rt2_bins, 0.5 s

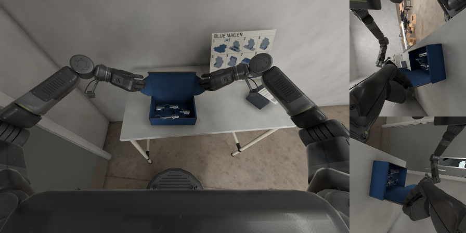R 526 -148 188, 63 45 -63, -60 80 -4, 2, tips 14 37 124, 20 50 124, 4 56 126, -13 60 121, -28 51 110. L 522 170 188, 65 -44 -63, 58 81 4, 2, tips 14 -38 124, 20 -52 125, 4 -58 124, -13 -61 121, -27 -53 110. Base. Head 0 55. Camera 84 0 589, 54 0 -84, 0 -100 0

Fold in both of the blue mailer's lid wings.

0 109 142 125 141 134 82 255 128 128 128 128 128 128 128 128 128 128 128 128 128 128 128 111 113 126 116 134 175 255 128 128 128 128 128 128 128 128 128 128 128 128 128 128 128 128 128 128 128 128
